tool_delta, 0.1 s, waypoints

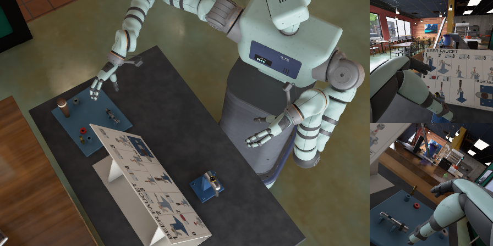R -263 1401 847, -8 89 -45, -71 -37 -59, 81, tips 13 -10 103, 20 89 104, 5 90 105. L 228 1235 617, -77 62 11, 34 26 90, 81, tips 13 10 103, 18 -89 104, 3 -89 105. Base. Camera 1522, 1 89 46, 100 -2 0

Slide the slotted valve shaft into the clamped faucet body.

R496497509t500504501i500492501m500495500 L500500500500500500500 B499499500
